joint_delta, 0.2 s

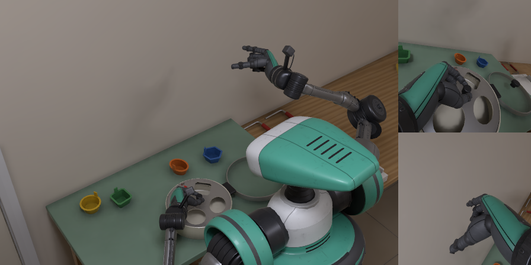R joints 93 60 -45 132 -142 86 -33, 499 -175 1364, 82 56 -8, 56 -83 -3, 72, tips 15 -12 123, 15 106 124, 6 44 75, -10 40 66, -21 39 60. L joints 4 42 -17 132 51 -45 56, 423 52 942, 1 -83 -56, -100 1 -3, 7, tips 15 -31 124, 15 -61 125, 7 -45 62, -10 -43 56, -22 -42 51. Torso joints 258. Base. Camera -604 763 2286, 62 -44 -65, -59 -81 -2

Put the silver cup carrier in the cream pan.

R500500500501500500500499t500500500i500500500m500499500r500500500l500500500 L513499496492507482508493t503479493i503520492m500500500r500500500l501500500 B500500500
